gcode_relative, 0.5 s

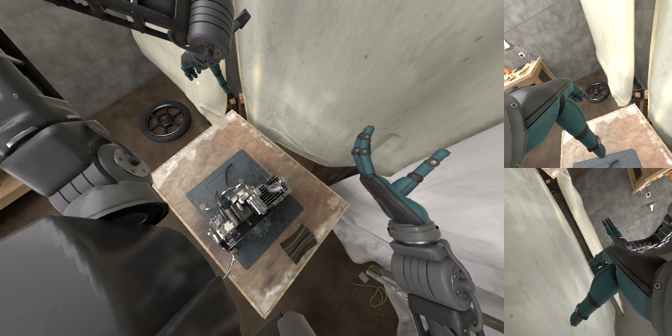R 509 22 615, 78 48 41, -43 88 -20, 96, tips 15 -12 123, 21 106 124, 4 106 125, -13 107 122. L 330 466 526, 16 5 -99, 31 -95 0, 96, tips 15 12 123, 21 -106 124, 4 -106 125, -13 -107 122. Base. Camera 192 47 889, 21 31 -93, 83 -56 0

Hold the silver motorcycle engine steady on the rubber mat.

T1 G91 G1 X-16.3 Y-70.6 Z-170.3 A-6.2 B50.8 C-19.5 S96.0
